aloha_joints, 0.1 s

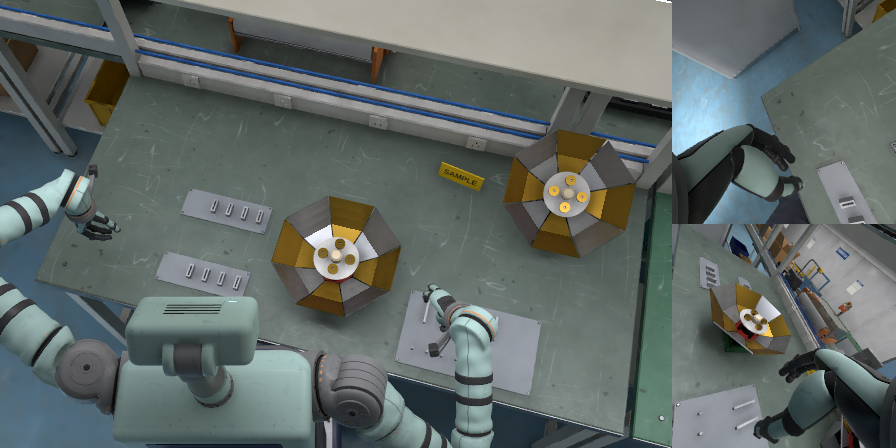R joints -31 40 47 139 109 -102 15, 224 -418 232, 1 0 -100, 94 35 1, 59, tips 13 3 105, 20 75 106, 5 76 105. L joints 96 79 -111 104 -97 78 -70, 428 320 217, -1 -59 -80, 15 -80 59, 16, tips 13 -25 105, 20 -54 105, 6 -54 106. Torso joints 336. Base. Camera -234 -222 1718, 41 1 -91, 0 -100 -1
[1.673, 1.386, -1.936, 1.810, -1.690, 1.363, -1.230, 0.20, 0.013, -0.025, 0.105, 0.020, -0.054, 0.105, 0.006, -0.054, 0.106, -0.543, 0.699, 0.816, 2.426, 1.898, -1.782, 0.263, 0.74, 0.013, 0.003, 0.105, 0.020, 0.075, 0.106, 0.005, 0.076, 0.105, 0.336, 0.000, 0.000, 0.000]

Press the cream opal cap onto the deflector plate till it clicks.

[1.673, 1.386, -1.936, 1.810, -1.690, 1.363, -1.230, 0.21, 0.013, -0.025, 0.105, 0.020, -0.053, 0.105, 0.006, -0.054, 0.106, -0.550, 0.698, 0.821, 2.425, 1.895, -1.783, 0.262, 0.74, 0.013, 0.003, 0.105, 0.020, 0.075, 0.106, 0.005, 0.076, 0.105, 0.336, 0.000, 0.000, 0.000]
